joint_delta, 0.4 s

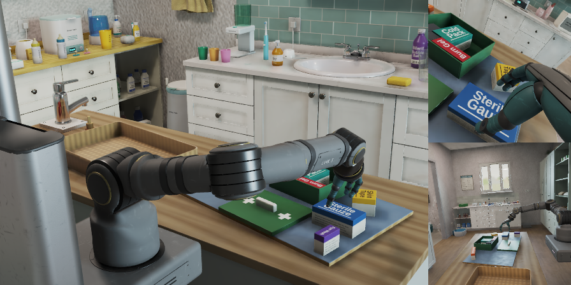R joints 91 74 79 90 -55 42 1, 503 -245 89, 4 33 -94, 99 -14 0, 66, tips 13 0 105, 18 78 106, 3 79 105. Torso joints 577. Base. Camera -588 -741 657, 74 58 -34, 61 -79 -3

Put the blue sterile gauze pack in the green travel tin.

R503517502500479502498501t500500500i500500500m500501501 B500500500
